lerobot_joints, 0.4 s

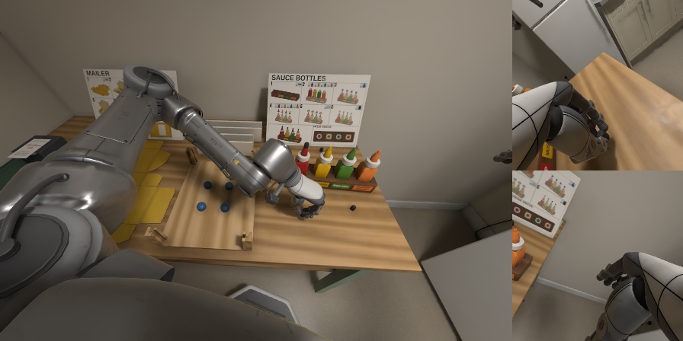R joints 54 105 -45 108 -87 59 -155, 538 -439 247, 0 0 -100, 100 0 0, 104, tips 9 -10 133, 25 112 135, 6 113 135, -11 113 131. L joints 82 48 -99 138 42 -41 48, 419 -29 47, 0 -1 -100, -20 98 -1, 5, tips 17 -39 134, 26 -63 136, 7 -58 134, -11 -45 62. Torso joints 696. Base. Camera 129 24 533, 62 22 -75, 33 -94 0
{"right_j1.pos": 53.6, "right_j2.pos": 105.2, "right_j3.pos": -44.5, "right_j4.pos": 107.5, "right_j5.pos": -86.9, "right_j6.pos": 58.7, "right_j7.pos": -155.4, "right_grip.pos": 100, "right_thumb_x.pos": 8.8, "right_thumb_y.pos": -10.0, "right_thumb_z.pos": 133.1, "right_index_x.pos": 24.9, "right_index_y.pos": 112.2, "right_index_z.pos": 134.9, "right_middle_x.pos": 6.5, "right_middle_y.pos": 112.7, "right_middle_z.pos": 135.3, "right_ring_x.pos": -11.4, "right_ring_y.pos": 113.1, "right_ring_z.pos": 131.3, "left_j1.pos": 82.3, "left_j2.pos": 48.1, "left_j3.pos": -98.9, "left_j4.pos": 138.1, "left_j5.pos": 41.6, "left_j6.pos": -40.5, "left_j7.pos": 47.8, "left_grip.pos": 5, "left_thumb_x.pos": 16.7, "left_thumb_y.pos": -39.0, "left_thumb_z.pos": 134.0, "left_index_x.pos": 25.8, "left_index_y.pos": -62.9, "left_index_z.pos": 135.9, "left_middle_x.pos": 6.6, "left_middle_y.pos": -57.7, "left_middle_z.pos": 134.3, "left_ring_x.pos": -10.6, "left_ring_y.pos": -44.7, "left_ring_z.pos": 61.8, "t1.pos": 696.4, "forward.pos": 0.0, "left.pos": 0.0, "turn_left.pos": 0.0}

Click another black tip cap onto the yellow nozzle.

{"right_j1.pos": 53.6, "right_j2.pos": 105.1, "right_j3.pos": -44.5, "right_j4.pos": 107.5, "right_j5.pos": -86.9, "right_j6.pos": 58.7, "right_j7.pos": -155.4, "right_grip.pos": 100, "right_thumb_x.pos": 8.8, "right_thumb_y.pos": -9.9, "right_thumb_z.pos": 133.1, "right_index_x.pos": 24.9, "right_index_y.pos": 112.2, "right_index_z.pos": 134.9, "right_middle_x.pos": 6.5, "right_middle_y.pos": 112.7, "right_middle_z.pos": 135.4, "right_ring_x.pos": -11.4, "right_ring_y.pos": 113.0, "right_ring_z.pos": 131.4, "left_j1.pos": 93.8, "left_j2.pos": 50.4, "left_j3.pos": -95.0, "left_j4.pos": 134.8, "left_j5.pos": 57.7, "left_j6.pos": -39.5, "left_j7.pos": 48.0, "left_grip.pos": 0, "left_thumb_x.pos": 17.7, "left_thumb_y.pos": -51.1, "left_thumb_z.pos": 130.1, "left_index_x.pos": 24.0, "left_index_y.pos": -54.7, "left_index_z.pos": 133.3, "left_middle_x.pos": 6.6, "left_middle_y.pos": -53.7, "left_middle_z.pos": 132.3, "left_ring_x.pos": -11.1, "left_ring_y.pos": -46.3, "left_ring_z.pos": 60.1, "t1.pos": 696.3, "forward.pos": 0.1, "left.pos": 0.0, "turn_left.pos": 0.0}
